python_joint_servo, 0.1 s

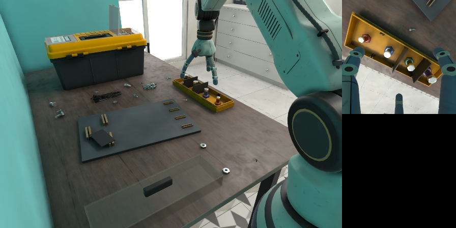R joints 56 40 73 11 61 -26, 325 -498 94, 0 0 -100, 83 -56 0, 142, tips 0 -82 147, 71 41 146, -70 41 147. Torso joints 161. Base. Camera 91 358 453, 34 -78 -53, -92 -40 -1
arm.servo_j([0.974, 0.703, 1.282, 0.187, 1.056, -0.458])
arm.gripper.move(0.142)
arm.move_thumb(0.000, -0.082, 0.147)
arm.move_index(0.071, 0.041, 0.146)
arm.move_middle(-0.070, 0.041, 0.147)
torso.move(0.161)
base.move(0.000, 0.000, 0.000)

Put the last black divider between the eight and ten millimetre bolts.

arm.servo_j([0.967, 0.694, 1.296, 0.187, 1.049, -0.439])
arm.move_thumb(0.000, -0.079, 0.147)
arm.move_index(0.068, 0.039, 0.146)
arm.move_middle(-0.068, 0.040, 0.147)
